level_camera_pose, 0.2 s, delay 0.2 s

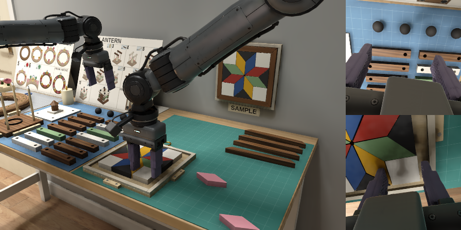R -69 381 645, 0 100 -1, 84 0 -54, 54. L -264 279 1076, 10 99 13, 79 0 -62, 94. Base. Camera 1219, 0 35 94, 100 1 0
R483595411500600499584500446054 L434570519510599513579500438094 B500500500

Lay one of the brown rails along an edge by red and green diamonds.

R486588412500600500581500441048
